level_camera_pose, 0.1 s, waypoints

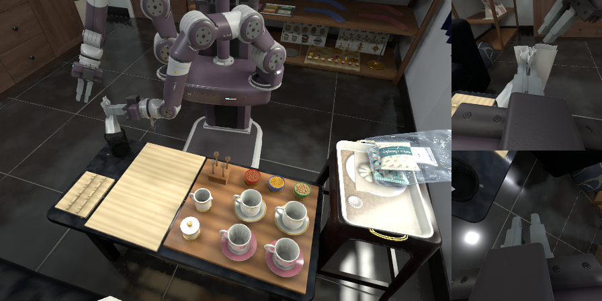R -548 597 839, -33 80 -49, -79 -52 -32, 15. L -420 604 774, -99 13 11, 14 25 96, 3. Base. Camera 822, -1 73 69, 100 1 0
R363649460467580451421448468015 L395651443401513511514525596003 B500500500

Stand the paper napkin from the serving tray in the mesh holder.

R363649460467580450421448468015 L395651443401513512514525596003
